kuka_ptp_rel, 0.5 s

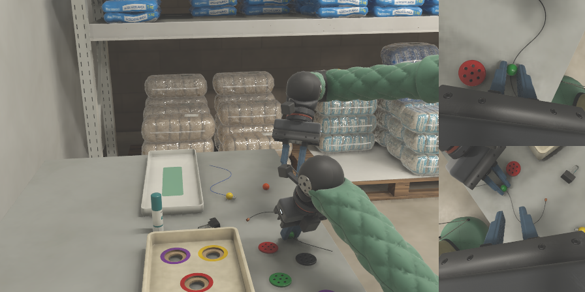R joints 60 67 -57 134 -101 70 5, 617 -227 952, 31 42 -86, 84 -54 4, 26. L joints 45 18 -53 113 -120 89 167, 652 -140 838, 5 -51 -86, -100 -9 -1, 19. Torso joints 595. Camera 1042 716 1370, -24 -91 -33, -97 26 -2

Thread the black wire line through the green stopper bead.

L: PTP_REL {A1 0.06, A2 -0.06, A3 -0.02, A4 -0.05, A5 0.05, A6 0.09, A7 0.05}
L: GRIP(35.6)
